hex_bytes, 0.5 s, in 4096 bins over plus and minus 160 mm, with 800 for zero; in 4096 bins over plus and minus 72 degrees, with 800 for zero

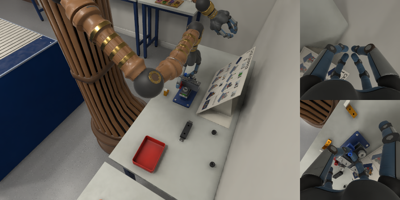R 216 721 788, 0 100 0, 87 0 -50, 8, tips 0 -14 178, 116 0 177, 0 14 178, -116 0 177. L 531 607 1054, 79 60 -8, 32 -29 90, 19, tips 0 19 179, 20 0 179, 0 -19 179, -19 0 179. Base. Camera 845, 0 78 63, 100 0 0

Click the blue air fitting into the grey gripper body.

7F78158A1800800800FFF80085E7A38048008037FF78177A7FC8007FC8018017FC800800800E6B800800800800800800800800800800800800800800800
